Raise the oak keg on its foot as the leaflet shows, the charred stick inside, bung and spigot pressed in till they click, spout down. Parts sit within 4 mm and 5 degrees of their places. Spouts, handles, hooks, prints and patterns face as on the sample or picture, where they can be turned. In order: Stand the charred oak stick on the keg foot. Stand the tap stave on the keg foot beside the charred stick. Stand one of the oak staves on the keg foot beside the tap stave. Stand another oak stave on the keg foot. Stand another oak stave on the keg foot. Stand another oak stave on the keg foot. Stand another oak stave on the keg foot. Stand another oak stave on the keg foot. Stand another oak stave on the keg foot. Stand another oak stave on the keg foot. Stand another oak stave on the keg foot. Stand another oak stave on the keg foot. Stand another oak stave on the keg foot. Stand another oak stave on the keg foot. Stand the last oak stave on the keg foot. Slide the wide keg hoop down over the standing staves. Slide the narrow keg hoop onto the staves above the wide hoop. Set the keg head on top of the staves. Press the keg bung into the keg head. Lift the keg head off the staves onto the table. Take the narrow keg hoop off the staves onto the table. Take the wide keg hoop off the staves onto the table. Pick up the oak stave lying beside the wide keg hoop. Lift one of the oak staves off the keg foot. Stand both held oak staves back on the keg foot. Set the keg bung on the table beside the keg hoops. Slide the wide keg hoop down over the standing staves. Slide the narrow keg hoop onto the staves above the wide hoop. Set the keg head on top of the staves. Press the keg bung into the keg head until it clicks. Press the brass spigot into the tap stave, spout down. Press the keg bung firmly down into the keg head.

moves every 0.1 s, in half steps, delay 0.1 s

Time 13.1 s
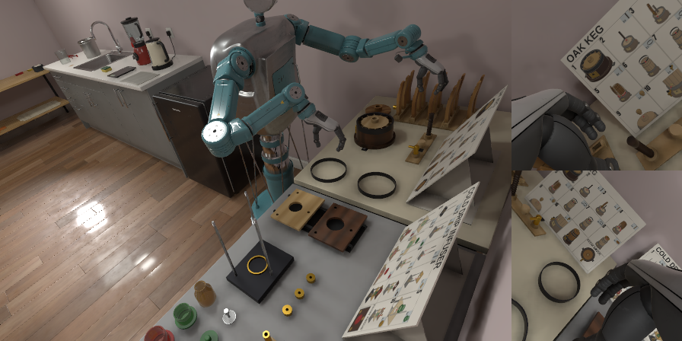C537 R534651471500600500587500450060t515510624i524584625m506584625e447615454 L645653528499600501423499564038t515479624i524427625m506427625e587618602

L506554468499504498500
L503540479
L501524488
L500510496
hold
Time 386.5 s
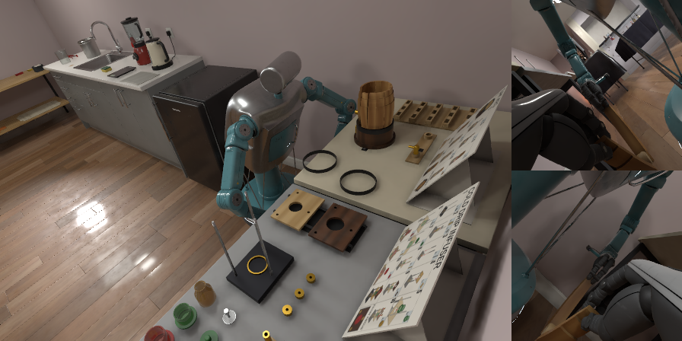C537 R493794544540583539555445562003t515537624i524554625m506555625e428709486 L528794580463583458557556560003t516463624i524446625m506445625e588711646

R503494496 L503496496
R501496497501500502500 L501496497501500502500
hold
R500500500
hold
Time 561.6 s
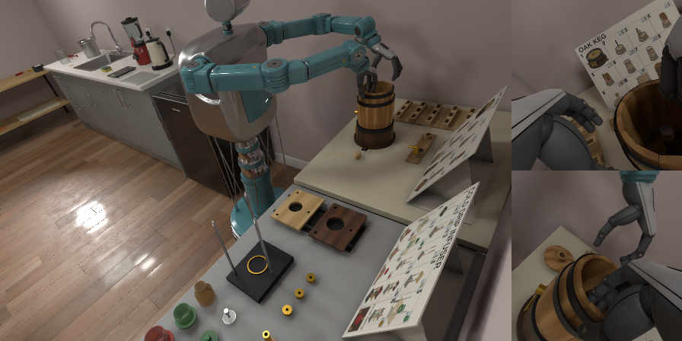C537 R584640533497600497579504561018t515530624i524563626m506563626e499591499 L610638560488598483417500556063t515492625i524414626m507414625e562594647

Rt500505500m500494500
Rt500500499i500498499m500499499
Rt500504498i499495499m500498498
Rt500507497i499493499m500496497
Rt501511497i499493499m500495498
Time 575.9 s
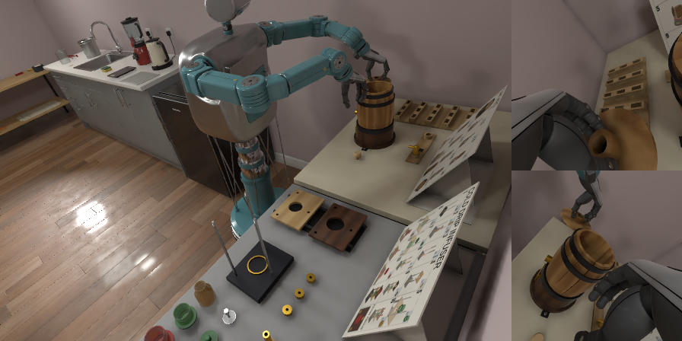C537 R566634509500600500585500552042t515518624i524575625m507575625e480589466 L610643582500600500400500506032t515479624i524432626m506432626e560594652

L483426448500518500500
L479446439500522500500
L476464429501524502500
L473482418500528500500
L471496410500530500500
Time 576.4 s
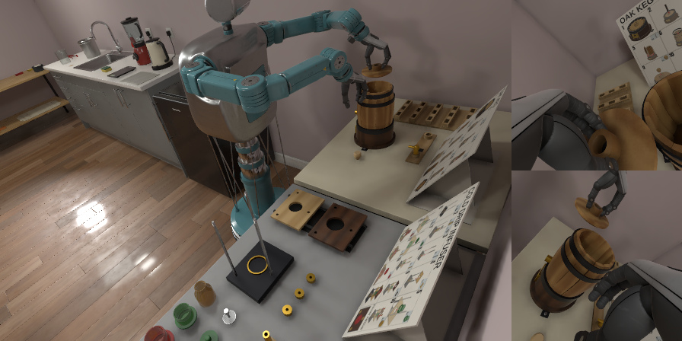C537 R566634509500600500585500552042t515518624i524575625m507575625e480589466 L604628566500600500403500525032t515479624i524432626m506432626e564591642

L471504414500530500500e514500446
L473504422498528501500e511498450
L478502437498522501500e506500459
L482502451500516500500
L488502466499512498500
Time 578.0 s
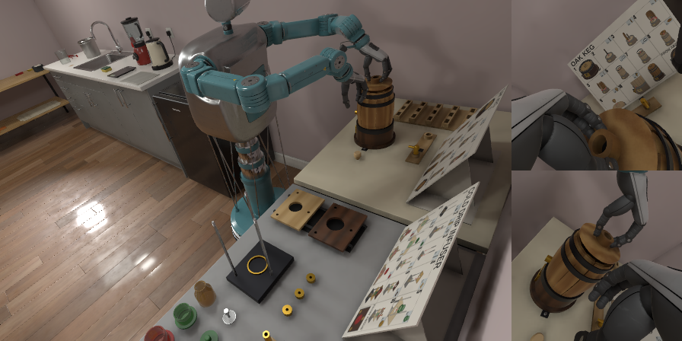C537 R566634509500600500585500552042t515518624i524575625m507575625e480589466 L596630542500600501414500551032t515479624i524432626m506432626e567592627

L500514500
L503512501
L502508499
L500504500
hold
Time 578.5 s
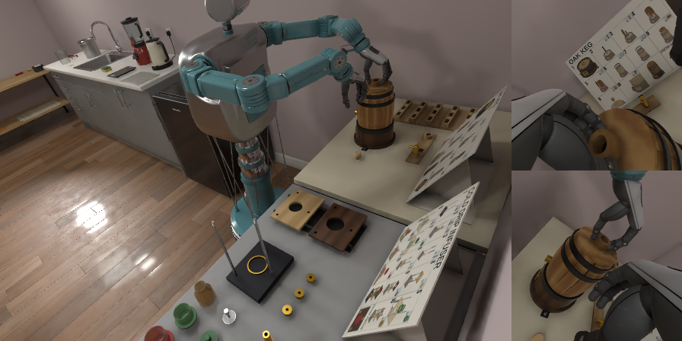C537 R566634509500600500585500552042t515518624i524575625m507575625e480589466 L596633542501600501414500551032t515479624i524432626m506432626e567594627

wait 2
Lt501492499i499504499m500504499
Lt499500500i500501500m500501500
Lt500501500i500499500m500499500
Lt500501500i500498500m500498500
Lt500501500i500497500m500497500
Lt500502500i500497500m500497500
Lt500508500i500491500m500491500
Lt500509500i500489500m500489500
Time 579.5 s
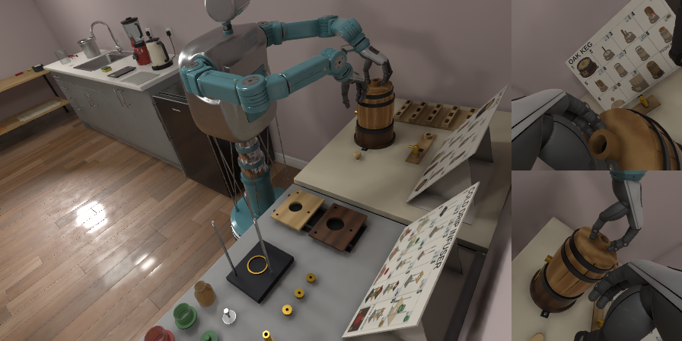C537 R566634509500600500585500552042t515518624i524575625m507575625e480589466 L596633542501600501414500551041t515483625i524427626m506427626e567594627

Lt500506500
hold
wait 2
L500498500
hold
L500498500
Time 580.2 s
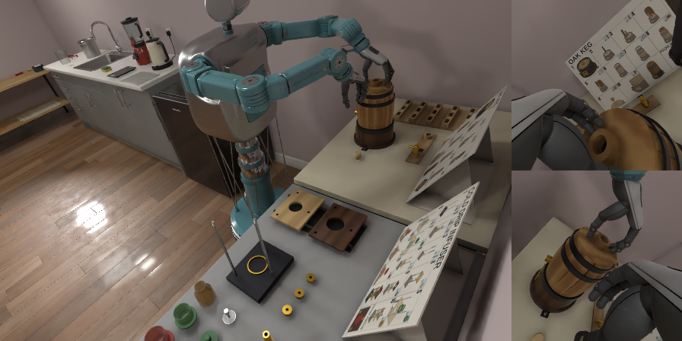C537 R566634509500600500585500552042t515518624i524575625m507575625e480589466 L596633542501600501414500551056t515489625i524418626m506418626e567593627

L500498500
L500494500
L500490500
L501478502
L503464505
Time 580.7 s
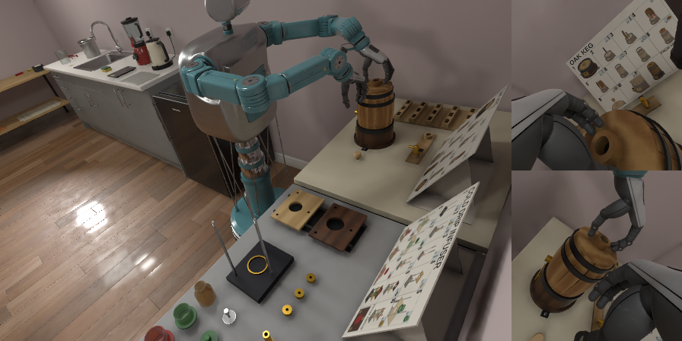C537 R566634509500600500585500552042t515518624i524575625m507575625e480589466 L596631542500600501414500551056t515489625i524418626m506418626e567592627

L511458522
L521464543
L532476565
L541488582e487490569
L545496591e482492576
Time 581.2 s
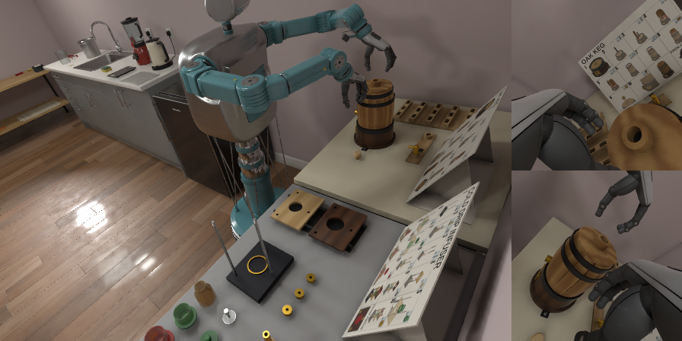C537 R566634509500600500585500552042t515518624i524575625m507575625e480589466 L603623555501600501414500551056t515489625i524418626m506418626e565589638

L546496593e478494573
L546498593
L545498591
L541498582
L534498568
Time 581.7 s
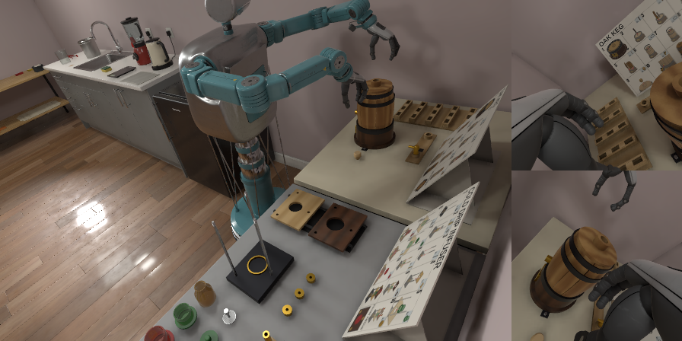C537 R566634509500600500585500552042t515518624i524575625m507575625e480589466 L615622579500600500414500551056t515489625i524418626m506418626e559588654

L525498550
L516500532
L509500518
hold
hold
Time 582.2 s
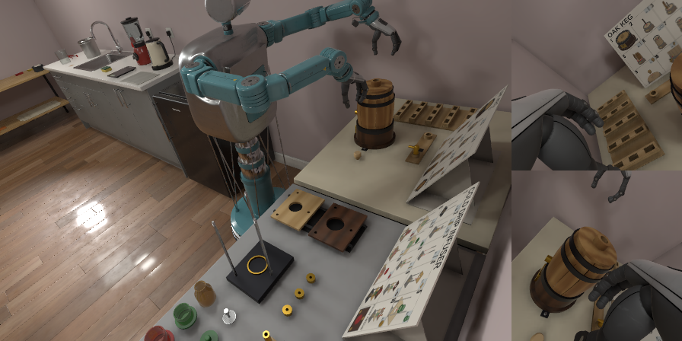C537 R566634509500600500585500552042t515518624i524575625m507575625e480589466 L619622587500600501414500551056t515489625i524418626m506418626e557588658

hold
R500490500
R500480500
R500466500
R500458500e500472500
R500462500
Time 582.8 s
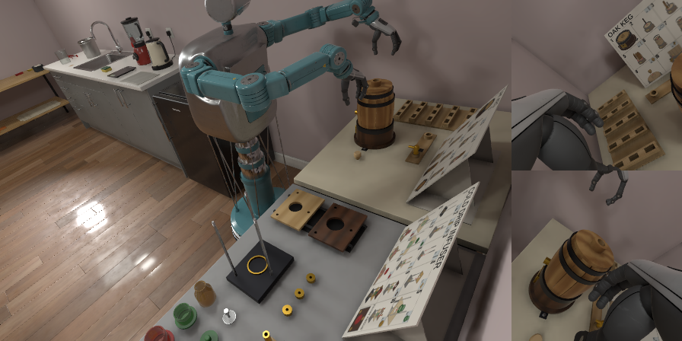C537 R566628509500600500585500552042t515518624i524575625m507575625e481586466 L619622587500600501414500551056t515489625i524418626m506418626e557588658

R500474500
R500486500
hold
hold
hold
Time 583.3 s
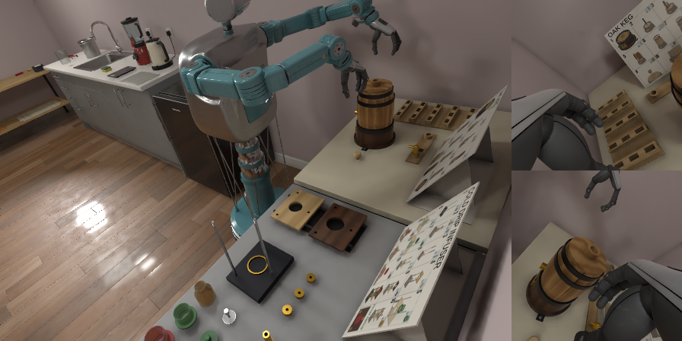C537 R566623509500600500585500552042t515518624i524575625m507575625e481583466 L619622587501600501414500551056t515489625i524418626m506418626e557588658

B500499502
B500497509
B500493519
B500488529
B500485538
B501482546
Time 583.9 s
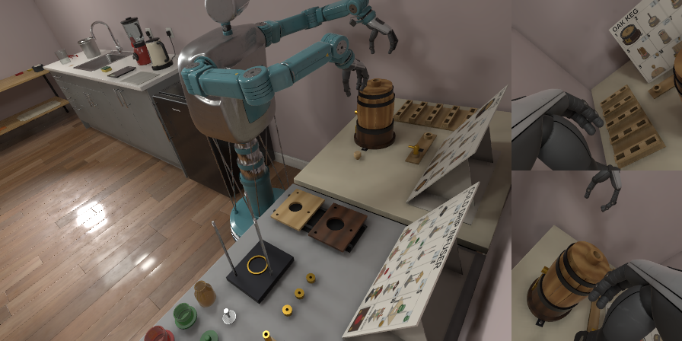C537 R568624514500600500582500558042t515518624i524575625m507575625e488584466 L616622596500600501411500545056t515489625i524418626m506418626e548588663

B501479554
B501476561
B501473567
B501471572
B502470576
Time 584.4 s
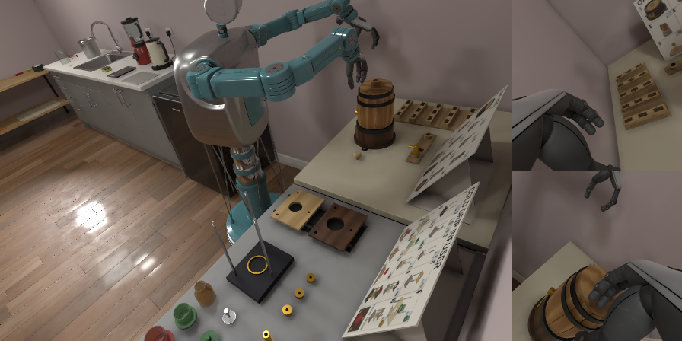C537 R574623531500600500567500575042t515518624i524575625m507575625e507583467 L602622622500600501403500524056t515489625i524418626m506418626e518588673

B502470578
B502469579
B502469580
B502469579
B502470576
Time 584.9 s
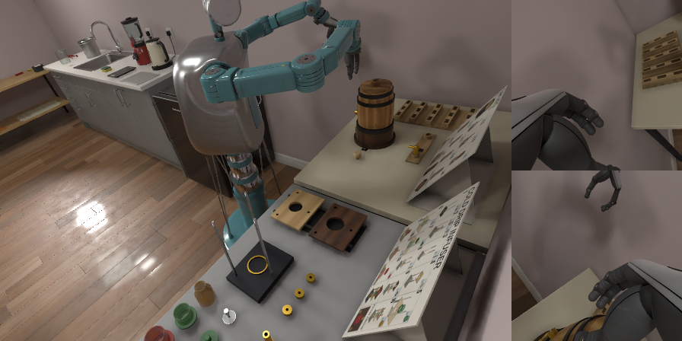C537 R574623558500600500539500592042t515518624i524575625m507575625e530583474 L571622653500600501400500491056t515489625i524418626m506418626e480588675

B502472572
B501474568
B501476562
B501478555
B501481548
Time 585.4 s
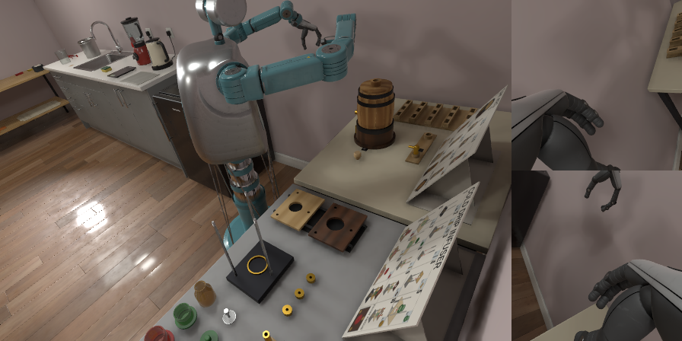C537 R569623577500600500516500599042t515518624i524575625m507575625e547583486 L545622668500600501405500469056t515489625i524418626m506418626e449588667

B500485539
B500488530
B500492521
B500496511
hold
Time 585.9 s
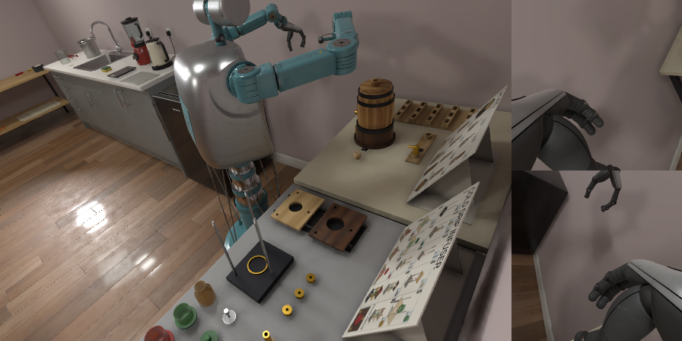C537 R565623585500600500504500600042t515518624i524575625m507575625e553583492 L530622673500600501410500457056t515489625i524418626m506418626e436588662

hold
hold
hold
R500500500e500512504
Re499530507
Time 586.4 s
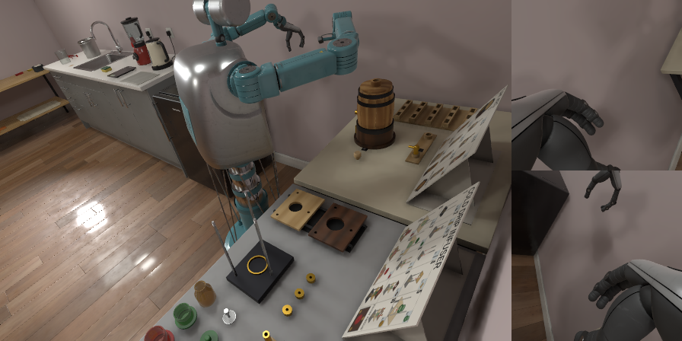C537 R566623586500600500504500600042t515518624i524575625m507575625e553584492 L530622673500600501410500457056t515489625i524418626m506418626e437588662

Re497544508
Re495550512
Re492550515
Re489548519
Re487546520
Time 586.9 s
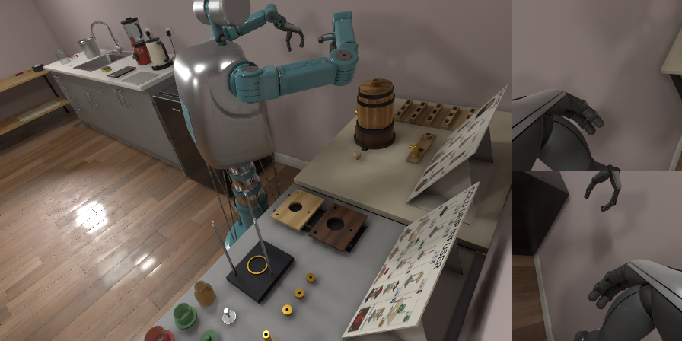C537 R566623586500600500504500600042t515518624i524575625m507575625e552597495 L530622673500600501410500457056t515489625i524418626m506418626e437588662

Re490534516
hold
hold
hold
hold
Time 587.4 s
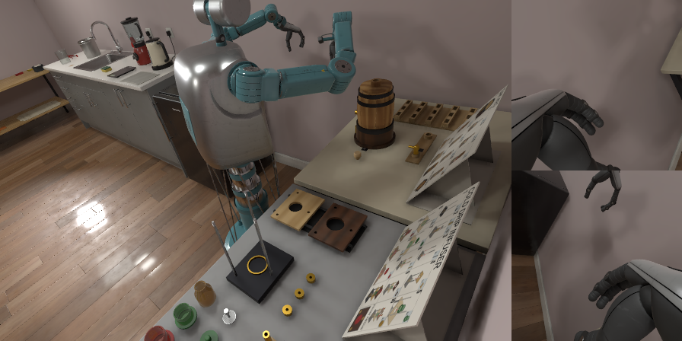C537 R565624586500600500504500600042t515518624i524575625m507575625e550601497 L530622673500600501410500457056t515489625i524418626m506418626e437588662

R501500484500506500500
R502500463502514499500
R503500429502526499500
R505500402502536499500
R506500386502542499500
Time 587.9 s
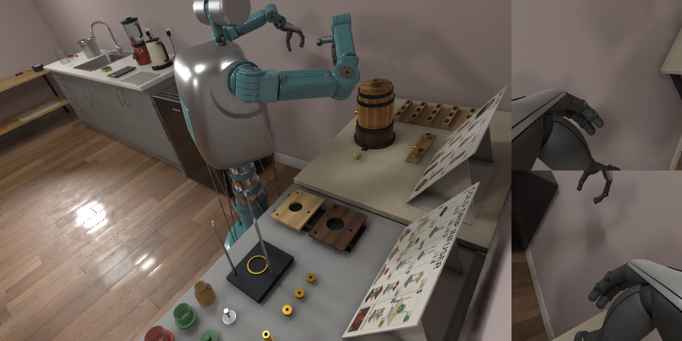C537 R566623572501600501522499598042t515518624i524575625m507575625e552605483 L530622673500600501410500457056t515489625i524418626m506418626e437588662

R506500381502544499500
R505500379502544499500
R505502379502544499500
R505502379502544499500
R505504384501544497500
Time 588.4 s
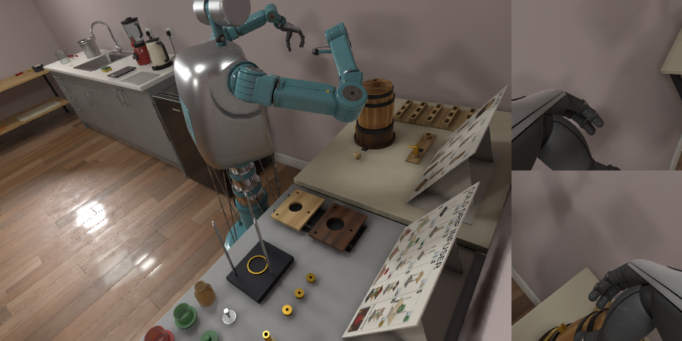C537 R567624540503600503559495581042t515518624i524575625m507575625e548608453 L530622673500600501410500457056t515489625i524418626m506418626e437588662

R506514394499540498500
R505528411500534500500
R504548431500526500500
R502566450499520498500
R501584466499512498500
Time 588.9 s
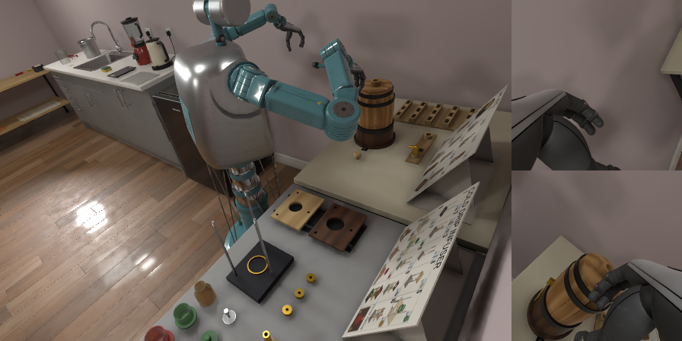C537 R568635518506600503580493560042t515518624i524575625m507575625e537608433 L530622673500600501410500457056t515489625i524418626m506418626e437588662

R501596479500508500500
R501600484500506500500
R502602486500504500500e474520484
R502602486500504500500
R500600487500506500500
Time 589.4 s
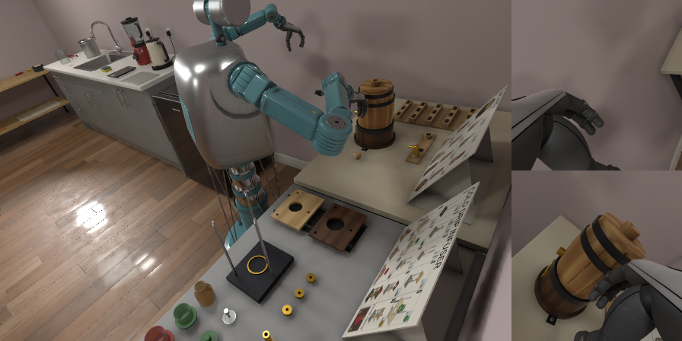C537 R569659514506600502582493556042t515518624i524575625m507575625e529614427 L530622673500600501410500457056t515489625i524418626m506418626e437588662

R500600487500506500500
R500598487499506498500
R500586487
R499570489502504499500
R501548493
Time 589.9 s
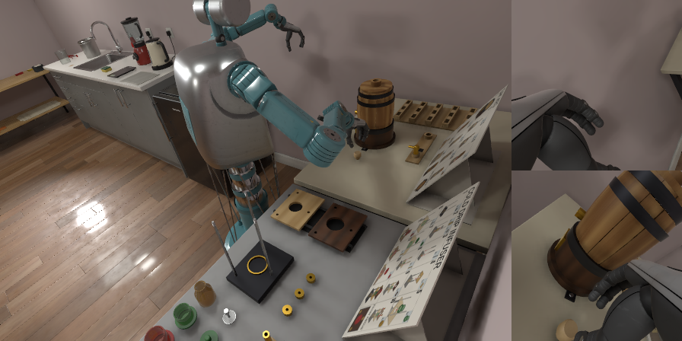C537 R569683510507600502585493552042t515518624i524575625m507575625e524623427 L530622673500600501410500457056t515489625i524418626m506418626e437588662

R500530496500502500500
hold
R500504500
hold
hold
R501504502t500502500i500498500m500499500
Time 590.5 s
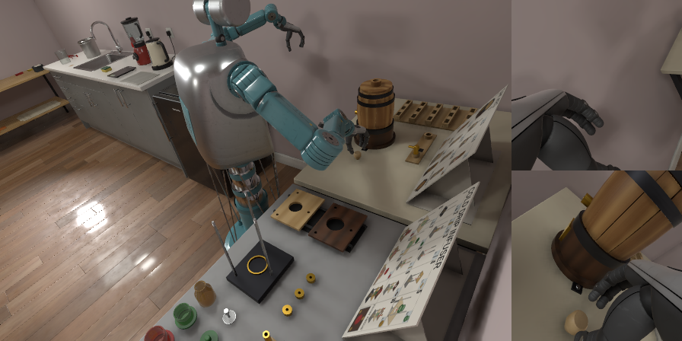C537 R569687510507600502585493552042t515518624i524575625m507575625e523624428 L530622673500600501410500457056t515489625i524418626m506418626e437588662

R501512502t501504500i500499500
R501524502t500502500i500499500
R502530499t500503500i500499500m500498500
R502526499t500499500m500499500
R500516500
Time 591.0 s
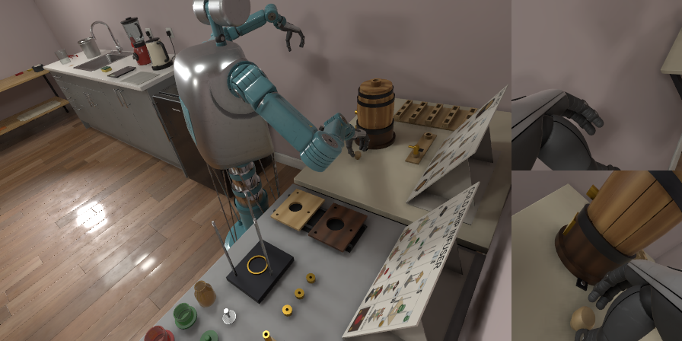C537 R569693510507600502585493552037t515521624i524573625m507573625e522627429 L530622673500600501410500457056t515489625i524418626m506418626e437588662

R500508500
hold
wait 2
Rt500504500i500496500m500496500
hold
Ri500496500m500495500
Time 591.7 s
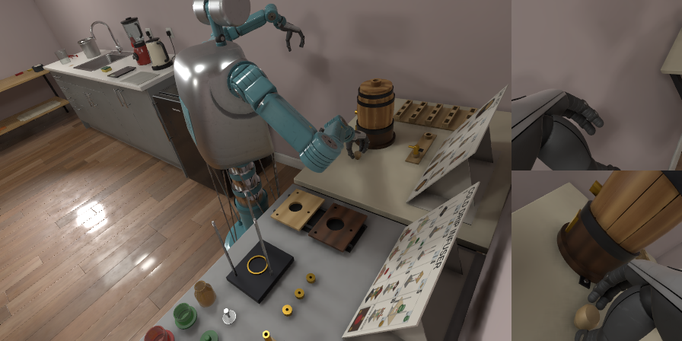C537 R569694510507600502585493552033t515522624i524570625m507570625e522628429 L530622673500600501410500457056t515489625i524418626m506418626e437588662

Rt500504500i500496500m500495500
Ri500496500m500496500
Rt500503500i500496500m500495500
Rt500504500i500496500m500495500
Rt500499500i500501500m499500500
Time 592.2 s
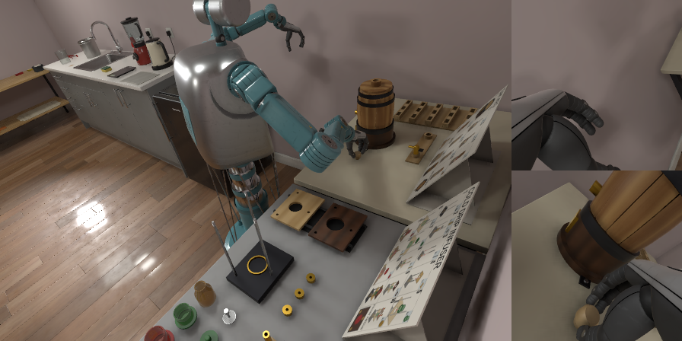C537 R569694510507600502585493552026t515525624i524566625m507565625e522628429 L530622673500600501410500457056t515489625i524418626m506418626e437588662

Rt500505499i500498499m500499499
Rt501511497i499496499m500497498
Rt501515496i499493498m500494497
hold
Rt501513497i499493498m500493498
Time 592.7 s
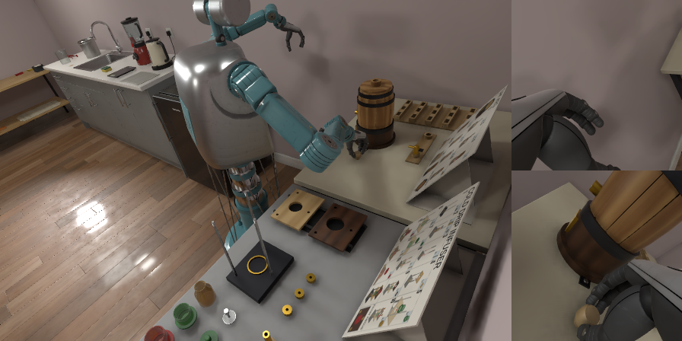C537 R569694510507600502585493552023t515527624i524565625m506565625e522628429 L530622673500600501410500457056t515489625i524418626m506418626e437588662

hold
Rm500494498
hold
hold
R500490500
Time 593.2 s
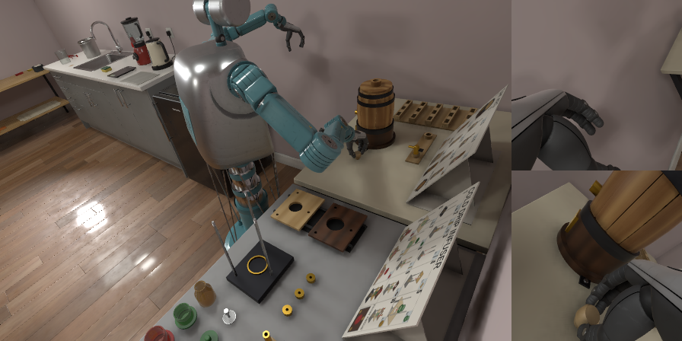C537 R569694510507600502585493552023t515527624i524565625m507564625e522628429 L530622673500600501410500457056t515489625i524418626m506418626e437588662

R500478500
R501460502e512478492
R502440504
R505420506
R507404510
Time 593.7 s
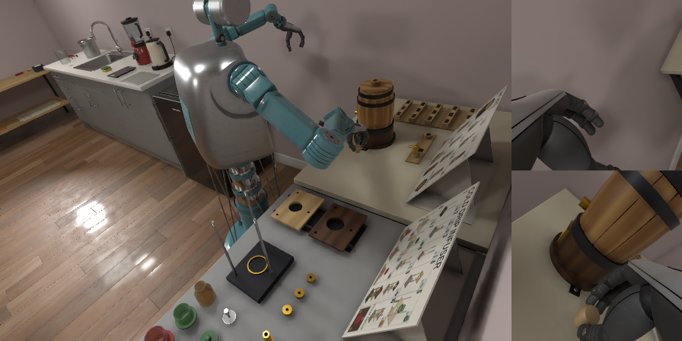C537 R570681511507600502585493552023t515527624i524565625m507564625e525622427 L530622673500600501410500457056t515489625i524418626m506418626e437588662

R510394511
R512390514
R514390515
R514392515
R512390516e536468522
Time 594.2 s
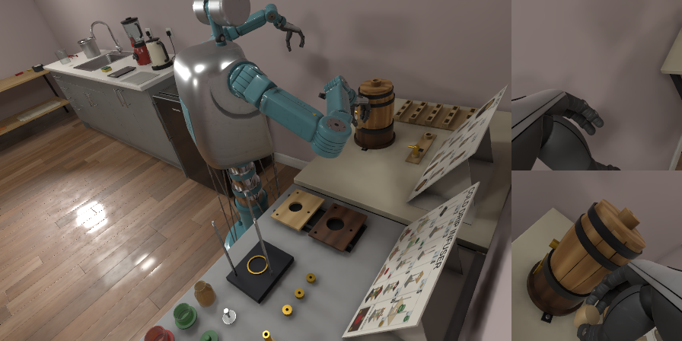C537 R573652514507600502585493552023t515527624i524565625m507564625e532614429 L530622673500600501410500457056t515489625i524418626m506418626e437588662

R513390518e538468528
R517396521e538474537
R520406523e539476543
R527424531
R535440543
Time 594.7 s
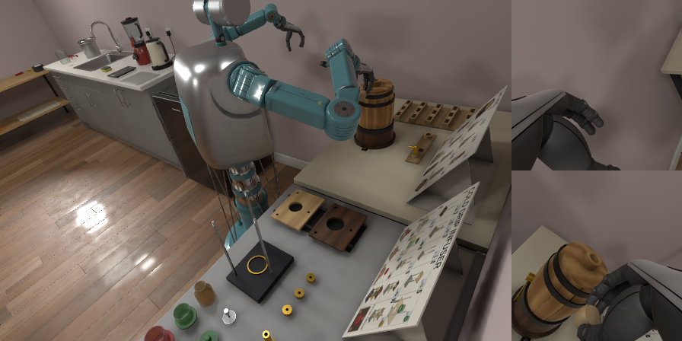C537 R578627520507600502585493552023t515527624i524565625m507564625e542607439 L530622673500600501410500457056t515489625i524418626m506418626e437588662

R545462554
R551480562
R552494564
R550500560
R543504550
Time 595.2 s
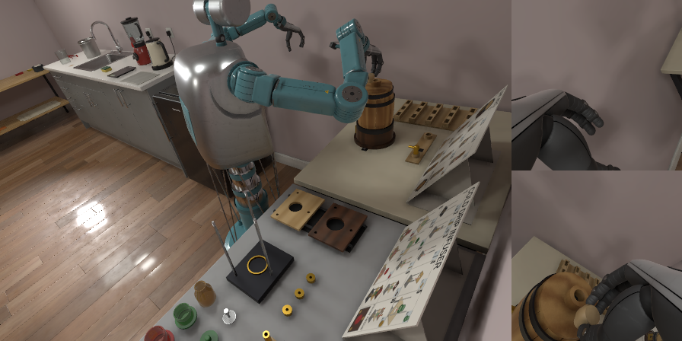C537 R591621536506600502585494552023t515527624i524565625m507564625e550606458 L530622673500600501410500457056t515489625i524418626m506418626e437588662

R533504539
R521504525
R512502516
hold
R503500501
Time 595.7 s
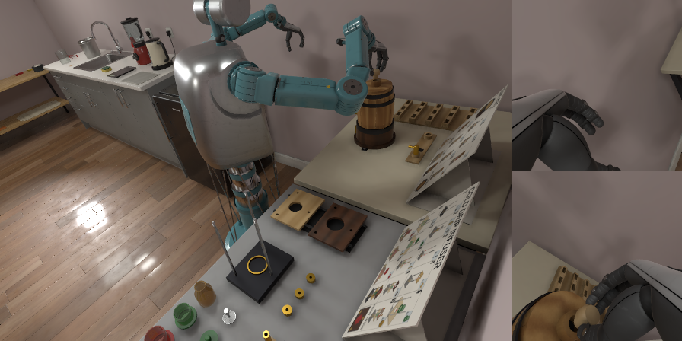C537 R596622542506600502585493552023t515527624i524565625m507564625e552605465 L530622673500600501410500457056t515489625i524418626m506418626e437588662

hold
hold
R500500500
R500504500
R502508499
R502510499
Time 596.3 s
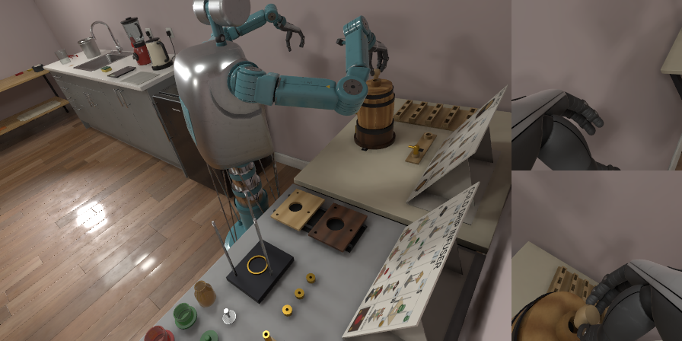C537 R596622542507600502585493552023t515527624i524565625m507564625e551606465 L530622673500600501410500457056t515489625i524418626m506418626e437588662

R501510502
R501510502
R500510500499500503500
R499510498
R500510500500500500500
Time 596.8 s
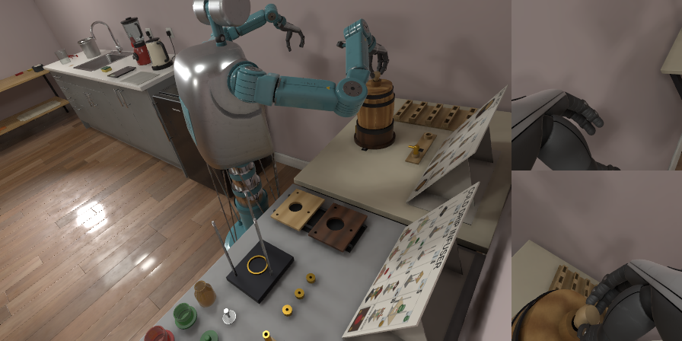C537 R596625542506600502585494552023t515527624i524565625m507564625e551607465 L530622673500600501410500457056t515489625i524418626m506418626e437588662

R500512500
R500514500
R500500500
hold
hold
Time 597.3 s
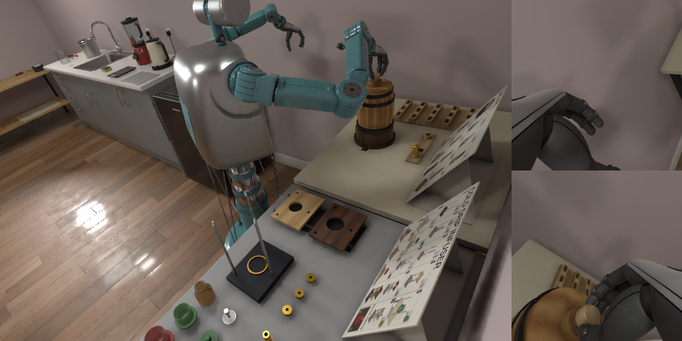C537 R596626542506600502585494552023t515527624i524565625m507564625e551607464 L530622673500600501410500457056t515489625i524418626m506418626e437588662

R500500500
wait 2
Rt501516495i499492498m499493497
Rt502525492i499488497m499489496
Rt502527491i498487496m499488495
R499502498m500487495
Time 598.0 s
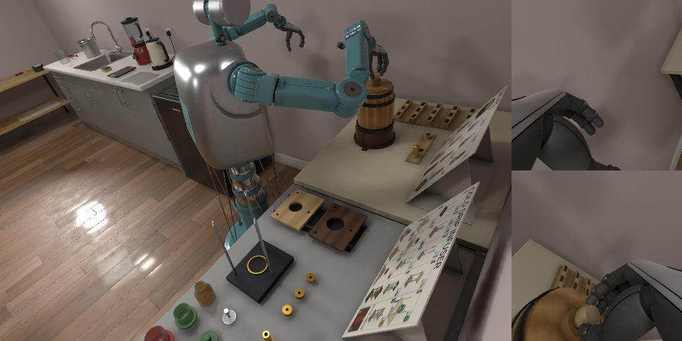C537 R596626542506600502585494552022t515528624i524565625m506564625e551607465 L530622673500600501410500457056t515489625i524418626m506418626e437588662

Ri498486496
R502504499
R502506499
R500508500
R500510500
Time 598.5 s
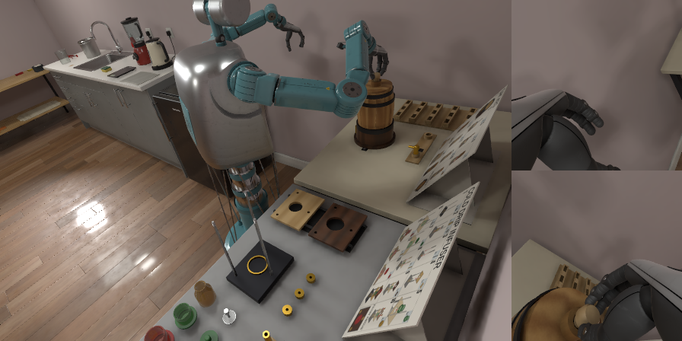C537 R596626542506600502585493552022t515528624i525564625m507564625e551607464 L530622673500600501410500457056t515489625i524418626m506418626e437588662

R500512500
hold
hold
Rt504531488i497485495m499485494
R502512499t505535485i497483494m499483493
Rt505536484i497482493
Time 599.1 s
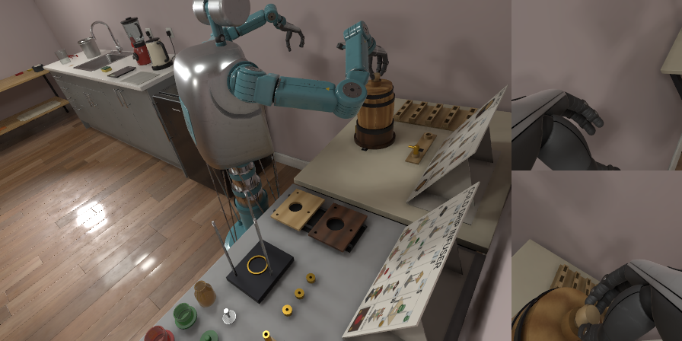C537 R596626542507600502585493552021t515528624i524564625m507564625e551608464 L530622673500600501410500457056t515489625i524418626m506418626e437588662

R502512499m498483492
R500510500i496482493m498482492
R500512500
R500514500
hold
